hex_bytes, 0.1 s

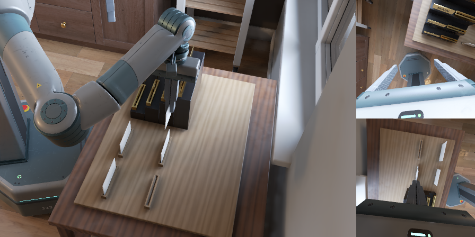R 19 824 746, -2 100 -8, -97 0 23, 1. L -191 772 1144, 0 100 0, 19 0 -98, 128. Camera 1047, 4 76 65, 100 -5 0

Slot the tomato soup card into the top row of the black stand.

6D37F27A08048257F4FFF800800800800800800000
